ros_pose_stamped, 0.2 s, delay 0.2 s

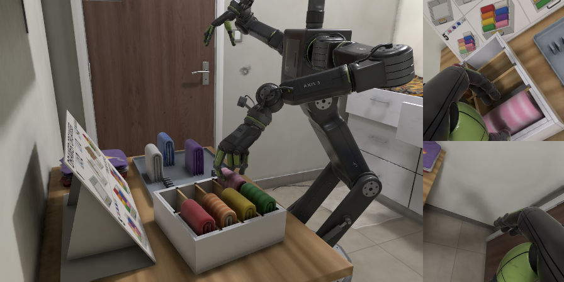R 364 -187 425, 0 0 -100, 100 0 0, 96, tips 15 -12 123, 21 106 124, 4 106 125, -13 107 122, -28 104 102. L 392 501 119, -1 -1 -100, -90 -43 2, 44, tips 15 -17 124, 24 -76 125, 6 -76 125, -10 -40 64, -22 -39 57. Base. Camera 507 1311 488, -7 -94 -32, -100 7 0
right_pose: {position: {x: 0.3639, y: -0.1867, z: 0.4248}, orientation: {x: -0.707, y: -0.707, z: 0.001, w: 0.001}}
right_gripper: {position: 0.0960}
right_thumb: {thumb_x: 0.0149, thumb_y: -0.0120, thumb_z: 0.1231}
right_index: {index_x: 0.0211, index_y: 0.1057, index_z: 0.1242}
right_middle: {middle_x: 0.0040, middle_y: 0.1063, middle_z: 0.1253}
right_ring: {ring_x: -0.0125, ring_y: 0.1067, ring_z: 0.1216}
right_little: {little_x: -0.0281, little_y: 0.1044, little_z: 0.1022}
left_pose: {position: {x: 0.3923, y: 0.5005, z: 0.1190}, orientation: {x: 0.846, y: -0.533, z: -0.002, w: 0.008}}
left_gripper: {position: 0.0436}
left_thumb: {thumb_x: 0.0146, thumb_y: -0.0175, thumb_z: 0.1240}
left_index: {index_x: 0.0237, index_y: -0.0758, index_z: 0.1251}
left_middle: {middle_x: 0.0064, middle_y: -0.0763, middle_z: 0.1251}
left_ring: {ring_x: -0.0101, ring_y: -0.0403, ring_z: 0.0638}
left_little: {little_x: -0.0217, little_y: -0.0391, little_z: 0.0569}
base: {forward: 0.0000, left: 0.0000, turn_left: 0.000}

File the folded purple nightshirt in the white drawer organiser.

right_pose: {position: {x: 0.3627, y: -0.1867, z: 0.4252}, orientation: {x: -0.707, y: -0.707, z: 0.001, w: 0.000}}
left_pose: {position: {x: 0.4131, y: 0.4398, z: 0.1689}, orientation: {x: 0.839, y: -0.545, z: 0.000, w: 0.006}}
left_gripper: {position: 0.0439}
left_thumb: {thumb_x: 0.0146, thumb_y: -0.0176, thumb_z: 0.1240}
left_index: {index_x: 0.0237, index_y: -0.0758, index_z: 0.1253}
left_middle: {middle_x: 0.0064, middle_y: -0.0767, middle_z: 0.1251}
left_ring: {ring_x: -0.0101, ring_y: -0.0403, ring_z: 0.0656}
left_little: {little_x: -0.0209, little_y: -0.0389, little_z: 0.0591}
